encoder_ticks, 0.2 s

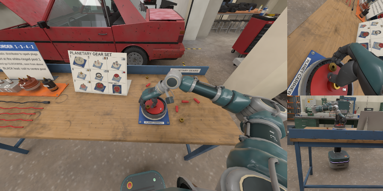R joints 65 59 -68 116 92 -62 -23, 452 -97 929, 0 -1 -100, 26 97 0, 32, tips 15 23 124, 24 70 125, 6 70 125, -10 41 62, -21 39 58. Torso joints 670. Base. Head -9 48. Camera 130 -17 1390, 66 -11 -74, -16 -99 0
2789,2716,1274,3373,3098,1347,1782,32,15,23,124,24,70,125,6,70,125,-10,41,62,-21,39,58,670,0,0,2048,1940,2593

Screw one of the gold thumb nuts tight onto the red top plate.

2805,2660,1271,3269,3250,1235,1466,25,15,28,124,24,65,125,6,65,125,-10,41,66,-21,39,59,671,0,0,2048,1940,2593
